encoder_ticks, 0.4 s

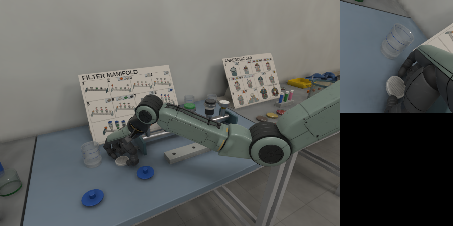R joints -22 38 70 -10 -73 16, 770 268 2, 0 0 -100, 99 11 0, 32, tips 21 21 131, 21 91 133, 8 52 89, -13 49 80. Torso joints 543. Camera 293 628 473, 53 -73 -43, -81 -58 0
1793,2481,2846,1933,1222,2232,32,21,21,131,21,91,133,8,52,89,-13,49,80,543

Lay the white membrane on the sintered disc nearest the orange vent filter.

1793,2481,2848,1933,1221,2231,24,22,26,129,22,85,130,8,52,90,-13,49,80,543
